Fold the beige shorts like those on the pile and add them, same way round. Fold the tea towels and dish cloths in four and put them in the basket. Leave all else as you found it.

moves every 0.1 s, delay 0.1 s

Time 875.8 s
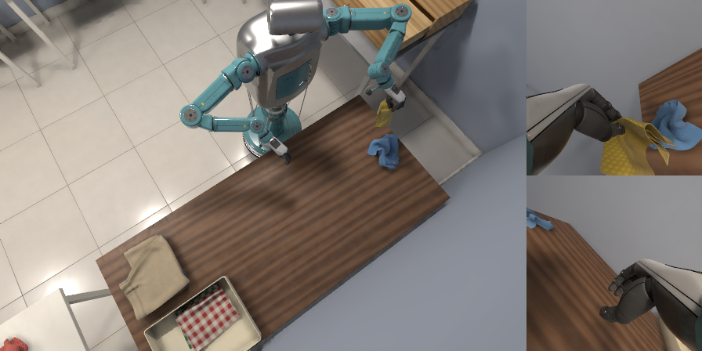C573 R524824370525594477568466435033t515523624i521570626m504571625e422776399 L657807429523596485417527549000t514465625i522452625m504451625e652760516

L529497527502487501500
L524498522502489501500
L518499516501492501500
L510499508501496500500
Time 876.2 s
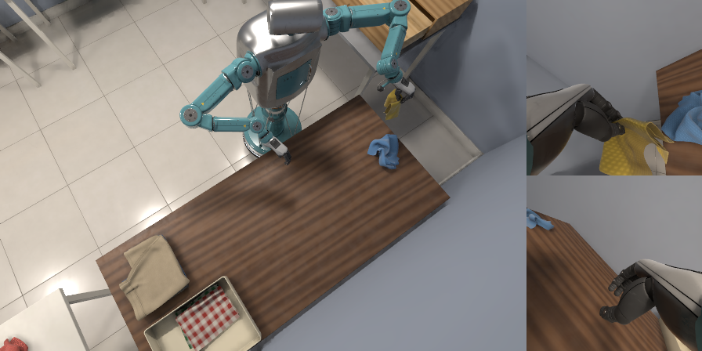C573 R524824370525594477568466435033t515523624i521570626m504571625e422776399 L668806439522597491409524535000t514465625i522452625m504451625e652760523

hold
hold
hold
hold
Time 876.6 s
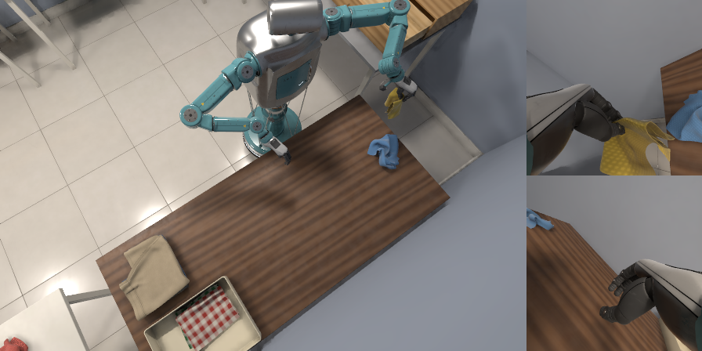C573 R524824370525594477568466435033t515523624i521570626m504571625e422776399 L670805441523597492409524533000t514465625i522452625m504451625e652760525

B500498500
B501490498
B503479495
B504468493
